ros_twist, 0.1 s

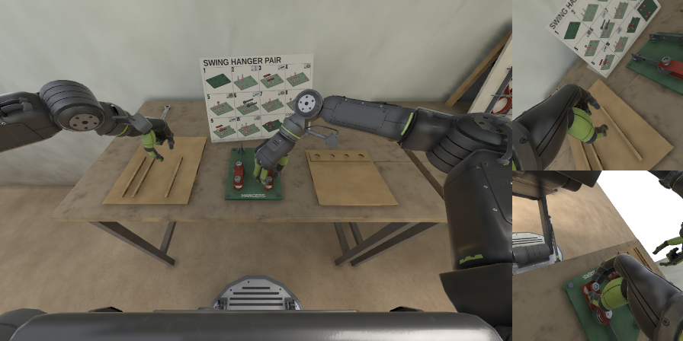R 413 -42 54, -1 3 -100, -54 84 3, 22, tips 15 29 124, 24 66 125, 6 66 126, -10 40 66, -21 39 60. L 466 267 114, 0 0 -100, -97 26 0, 22, tips 15 -21 124, 15 -72 125, 7 -44 74, -10 -40 66, -21 -39 59. Base. Head 0 50. Camera 99 1 462, 64 0 -77, 0 -100 0

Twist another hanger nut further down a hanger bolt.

right_twist: {linear: {x: 0.004, y: 0.002, z: -0.002}, angular: {x: 0.03, y: -0.02, z: 1.81}}
right_gripper: {position: 0.022}
right_thumb: {thumb_x: 0.000, thumb_y: 0.000, thumb_z: 0.000}
right_index: {index_x: 0.000, index_y: 0.000, index_z: 0.000}
right_middle: {middle_x: 0.000, middle_y: 0.000, middle_z: 0.000}
right_ring: {ring_x: 0.000, ring_y: 0.000, ring_z: 0.000}
right_little: {little_x: 0.000, little_y: 0.000, little_z: 0.000}
left_twist: {linear: {x: 0.000, y: 0.000, z: 0.000}, angular: {x: 0.00, y: 0.00, z: 0.00}}
left_gripper: {position: 0.021}
left_thumb: {thumb_x: 0.000, thumb_y: 0.000, thumb_z: 0.000}
left_index: {index_x: 0.000, index_y: 0.000, index_z: 0.000}
left_middle: {middle_x: 0.000, middle_y: 0.000, middle_z: 0.000}
left_ring: {ring_x: 0.000, ring_y: 0.000, ring_z: 0.000}
left_little: {little_x: 0.000, little_y: 0.000, little_z: 0.000}
cmd_vel: {linear: {x: 0.000, y: 0.000}, angular: {z: 0.00}}
head: {pan: 0.00, tilt: 0.00}
